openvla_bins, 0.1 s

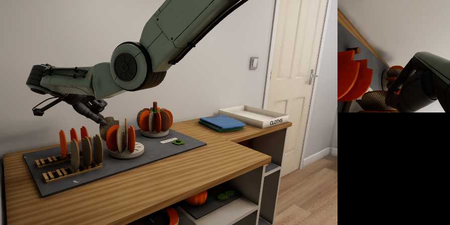R -246 29 871, 63 69 35, -10 -38 92, 0, tips 20 45 149, 23 63 151, 8 53 80, -13 50 72. Base. Camera 386, 2 -97 -24

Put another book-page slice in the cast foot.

129 128 129 130 127 128 0 128 128 128 128 128 128 128 128 128 128 128 128 128 128 128
